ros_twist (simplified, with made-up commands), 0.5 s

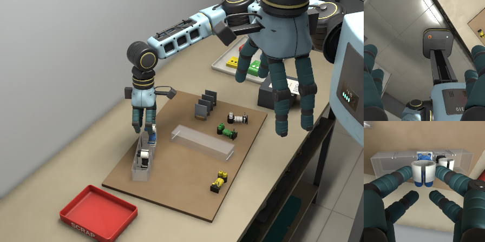R 505 -412 131, 5 12 -99, 41 90 13, 24, tips 19 -21 131, 19 19 131, -19 14 130, -19 -16 130. L 463 196 634, 0 0 -100, 0 -100 0, 112, tips 19 66 131, 19 -66 131, -19 -66 131, -19 66 131. Base. Camera 766 705 1040, -25 -75 -61, -95 32 0

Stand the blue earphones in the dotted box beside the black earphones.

right_twist: {linear: {x: 0.010, y: -0.004, z: -0.004}, angular: {x: 0.02, y: 0.01, z: 0.00}}
right_gripper: {position: 0.009}
right_thumb: {thumb_x: 0.000, thumb_y: 0.000, thumb_z: 0.000}
right_index: {index_x: 0.000, index_y: 0.000, index_z: 0.000}
right_middle: {middle_x: 0.000, middle_y: 0.000, middle_z: 0.000}
right_ring: {ring_x: 0.000, ring_y: 0.000, ring_z: 0.000}
left_twist: {linear: {x: -0.001, y: 0.000, z: 0.000}, angular: {x: 0.00, y: 0.00, z: 0.00}}
left_gripper: {position: 0.112}
left_thumb: {thumb_x: 0.000, thumb_y: 0.000, thumb_z: 0.000}
left_index: {index_x: 0.000, index_y: 0.000, index_z: 0.000}
left_middle: {middle_x: 0.000, middle_y: 0.000, middle_z: 0.000}
left_ring: {ring_x: 0.000, ring_y: 0.000, ring_z: 0.000}
cmd_vel: {linear: {x: 0.000, y: 0.000}, angular: {z: 0.000}}
